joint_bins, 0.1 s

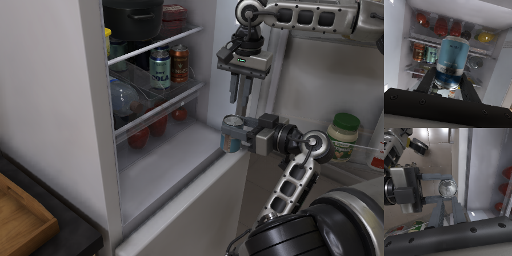R joints 129 -9 -121 55 -38 88 -80, 471 59 126, 0 0 -100, 75 66 0, 18. L joints 27 -9 -51 115 -64 -101 43, 463 70 60, 86 47 -17, -48 88 0, 49. Torso joints 400. Camera -142 452 521, 76 -34 -56, -38 -92 5

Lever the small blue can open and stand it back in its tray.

124 131 131 127 131 127 126 41 128 128 128 128 128 128 128 106 128
